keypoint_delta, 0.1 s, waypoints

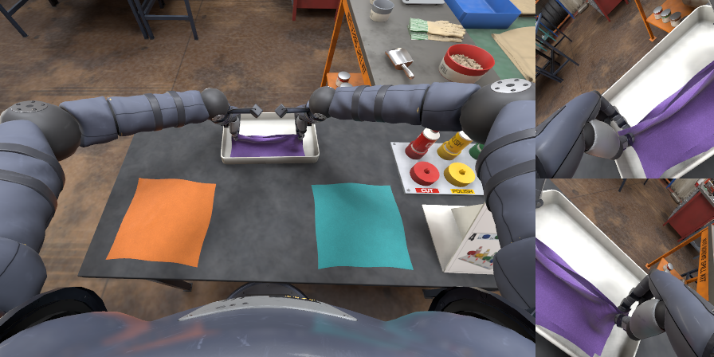R 105 599 514, 0 99 -11, -15 11 98, 0, tips 15 35 124, 17 50 125, 7 45 63, -10 43 56, -22 42 51. L -105 600 510, 0 99 -11, -9 -11 -99, 0, tips 16 -39 123, 16 -54 124, 7 -45 63, -10 -43 56, -22 -41 51. Base. Head 0 60. Camera 1504, 0 87 50, 100 0 0

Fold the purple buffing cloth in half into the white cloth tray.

R501503505t504527489i505474486m500499500r499499500l500500500 L500502505500500500500500500t503476489i505524488m500500500r499500500l501501501 B500500500 E500500
